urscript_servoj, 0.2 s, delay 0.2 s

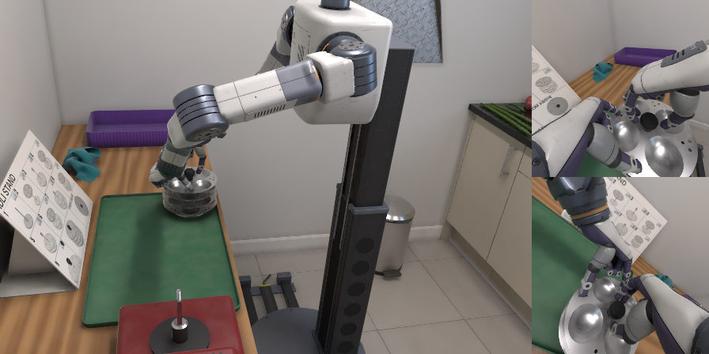R joints 9 42 -50 126 0 -77 63, 401 -159 140, 1 0 -100, 100 -2 1, 39, tips 11 19 124, 24 72 125, 7 74 125, -10 41 58, -22 41 52. L joints 78 9 -130 82 53 0 74, 443 -121 122, -38 -37 -85, -69 72 -1, 62, tips 19 7 124, 17 -97 126, 6 -44 70, -10 -40 62, -22 -40 56. Torso joints 878. Base. Camera 466 1201 862, -20 -86 -48, -98 19 6
servoj([0.1558, 0.7337, -0.8813, 2.1918, 0.0005, -1.3472, 1.0950]) # right
rq_move(152) # right
set_thumb([0.011, 0.019, 0.124]) # right
set_index([0.024, 0.072, 0.125]) # right
set_middle([0.007, 0.074, 0.125]) # right
set_ring([-0.010, 0.041, 0.058]) # right
set_little([-0.022, 0.041, 0.052]) # right
servoj([1.3620, 0.1597, -2.2666, 1.4358, 0.9312, 0.0017, 1.2839]) # left
rq_move(89) # left
set_thumb([0.019, 0.007, 0.124]) # left
set_index([0.017, -0.097, 0.126]) # left
set_middle([0.006, -0.044, 0.070]) # left
set_ring([-0.010, -0.040, 0.062]) # left
set_little([-0.022, -0.040, 0.056]) # left
set_torso([0.878])
set_base([0.000, 0.000, 0.0000])

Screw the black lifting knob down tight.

servoj([0.1755, 0.7833, -0.8934, 2.1889, 0.0658, -1.2506, 1.0152]) # right
rq_move(150) # right
set_thumb([0.014, 0.019, 0.125]) # right
set_index([0.023, 0.073, 0.125]) # right
set_middle([0.006, 0.074, 0.125]) # right
set_ring([-0.010, 0.041, 0.064]) # right
set_little([-0.022, 0.039, 0.059]) # right
servoj([1.3439, 0.1531, -2.2674, 1.4191, 0.9280, -0.0030, 1.2805]) # left
rq_move(134) # left
set_thumb([0.015, -0.001, 0.125]) # left
set_index([0.016, -0.092, 0.126]) # left
set_middle([0.006, -0.044, 0.066]) # left
set_ring([-0.010, -0.041, 0.058]) # left
set_little([-0.020, -0.041, 0.054]) # left
set_base([0.000, 0.000, 0.0001])
